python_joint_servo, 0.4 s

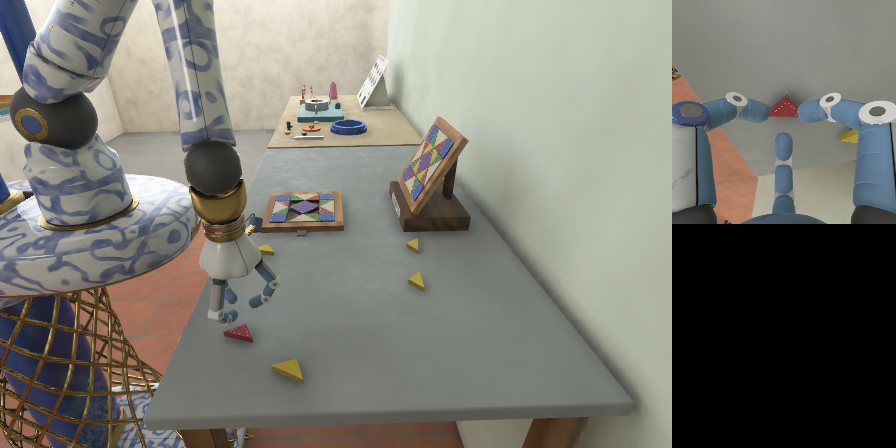R joints 3 35 -25 135 50 19 -26, 344 -136 47, 0 0 -100, 69 -72 0, 30, tips 0 -24 132, 20 11 132, -20 11 133. Torso joints 580. Base. Camera 505 -609 470, 1 87 -49, 100 -1 -1
arm.servo_j([0.049, 0.610, -0.438, 2.364, 0.872, 0.327, -0.457])
arm.gripper.move(0.030)
arm.move_thumb(0.000, -0.024, 0.132)
arm.move_index(0.020, 0.011, 0.132)
arm.move_middle(-0.020, 0.011, 0.133)
torso.move(0.580)
base.move(0.000, 0.000, 0.000)

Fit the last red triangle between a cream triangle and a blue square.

arm.servo_j([0.105, 0.628, -0.422, 2.351, 0.892, 0.312, -0.508])
arm.move_middle(-0.020, 0.011, 0.132)
